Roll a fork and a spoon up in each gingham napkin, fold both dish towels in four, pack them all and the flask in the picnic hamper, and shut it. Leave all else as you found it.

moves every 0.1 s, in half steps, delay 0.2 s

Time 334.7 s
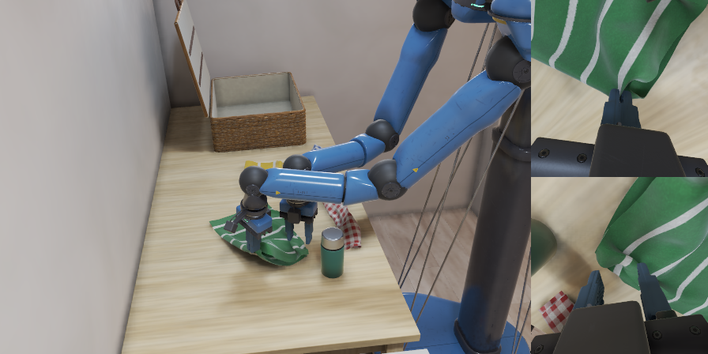C531 R509721526500600500406500534044e573666573 L477715511492599511562514423003e561656497

R497498500500464500500
R497498503500464500500
R497498503500466500500
R497498500500468500500
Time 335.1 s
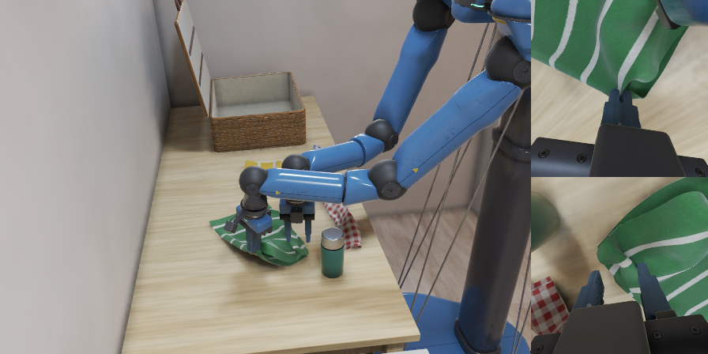C531 R508721526500600500400500504044e573666573 L477715511492599511562514423003e561656497

R497498500500470500500
R499500501500476500500
R499500501500484500500
R499500501500492500500
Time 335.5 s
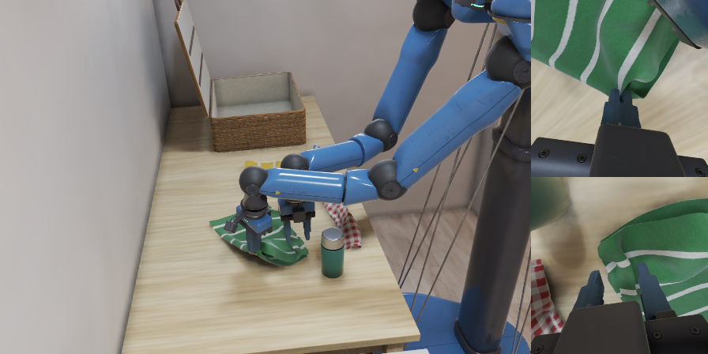C531 R507720527500600500401501483044e572665573 L477715511492599511562514423003e561656497

hold
hold
hold
R500510500500500503504
R499522499
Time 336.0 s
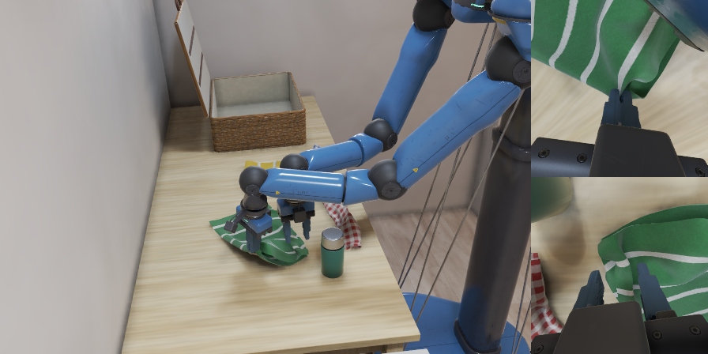C531 R507721527501600500402501478044e572665573 L477715511492599511562514423003e561656497

R496534498498500504500
R493538498
R496534501498500504500
R497522500
